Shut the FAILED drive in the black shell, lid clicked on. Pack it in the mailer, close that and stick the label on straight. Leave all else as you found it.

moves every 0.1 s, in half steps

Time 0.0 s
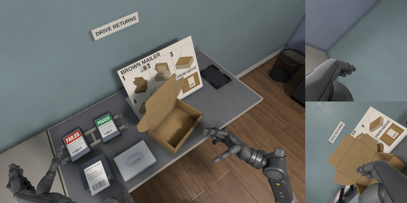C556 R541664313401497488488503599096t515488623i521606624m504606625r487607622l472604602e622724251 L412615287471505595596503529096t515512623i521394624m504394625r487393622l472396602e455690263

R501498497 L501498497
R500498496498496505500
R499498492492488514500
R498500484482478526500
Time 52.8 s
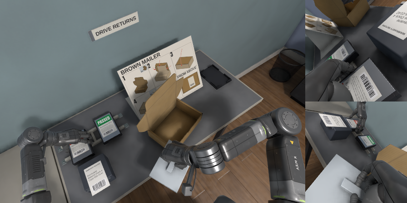C556 R504677301501600500414501551007t517530608i519560610m506545563r490543556l478542551e595645321 L395698329500600502409501459096t516511623i521396625m503400625r487400622l473404607e400662251

L502490499
L502486499
L504482499
Lt499449501
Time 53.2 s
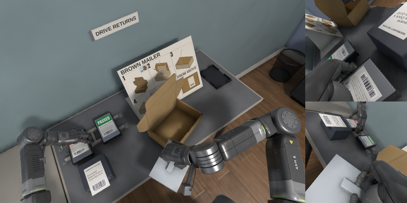C556 R504677301501600499414501551007t517530608i519560610m506545563r490543556l478542551e595645321 L395698329500600501409501459096t516511623i521397625m503400625r487400622l473404607e400662252

hold
hold
hold
hold
L502500499500500496500t498458503i500518504m501516500r501505501
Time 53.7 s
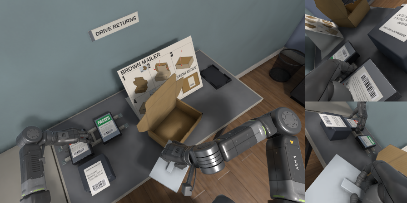C556 R504676301501600500414501551007t517530608i519560610m506545563r490543556l478542551e595645321 L395697329500600502409501459096t516511624i521397625m503400625r487401622l473404607e400661251

L501506497501500491500t497468504i500512503m501514500r500504501
L501510497500500487500t497478504i500508502m501511500r500503500
L499514496499500485500t498484503i500502500m501509500r500502500
L497514497499500485500t500487503m501508500r500503500
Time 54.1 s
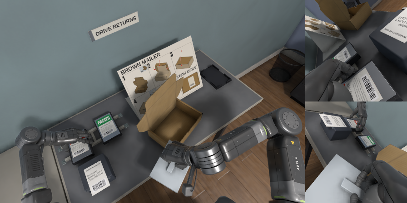C556 R504676300500600500414501551007t517530608i519560610m506545563r490543556l478542551e595645321 L395697329507600502409507459096t513513623i521399626m504400625r487401622l473404607e401661254

L497516497t501489503i500499500m500507500
Lt502490503m500506500
L500512496499498498500t502491503r500502500
hold
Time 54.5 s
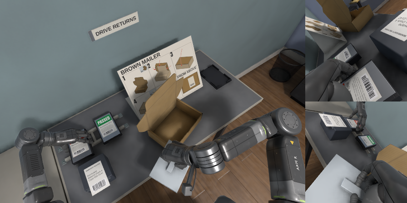C556 R504677301501600499414501551007t517530608i519560610m506545563r490543556l478542551e595645321 L395698329511599502410511459096t514514622i521397625m504399625r487400622l473404607e402662255

Lt501492502
L500508496m500506501
Lt501493502m500505500r500501500
L500510496i500501500
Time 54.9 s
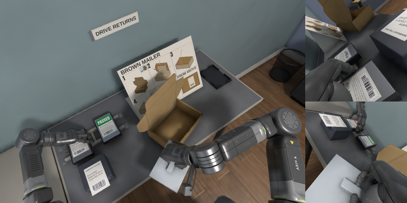C556 R504677301501600500414501551007t517530608i519560610m506545563r490543556l478542551e595645321 L395698329512599502410512458096t515513622i521397625m504399625r487400621l473404607e402662255

Lt500495502
hold
Lm500504501r500502501
hold
Lt501493502
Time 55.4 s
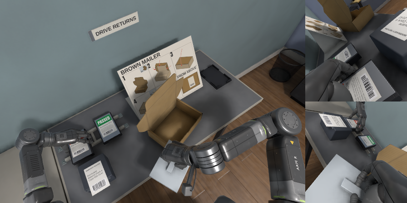C556 R504677301501600500414501551007t517530608i519560610m506545563r490543556l478542551e595645321 L395698329512599502410512458096t515516622i521397625m504400625r487400622l473404607e402662255

Lr501500500
L500512496
L500514496
Lm500503500r500499500
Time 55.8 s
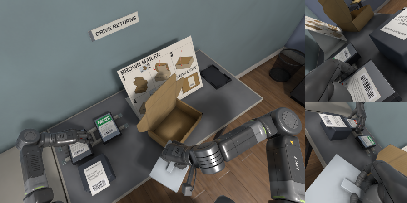C556 R504677301501600500414501551007t517530608i519560610m506545563r490543556l478542551e595645321 L395699329512599502410512458096t515515622i521397625m504401625r488400622l473404607e402662255

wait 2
L501506497t500482505i500503501m500506500r499501500
L501504497t501465506i500512503m500511500r500503500
Lt502447503i500521504m500516500r500505501
Lt502444501i499525504m500519499r500506501
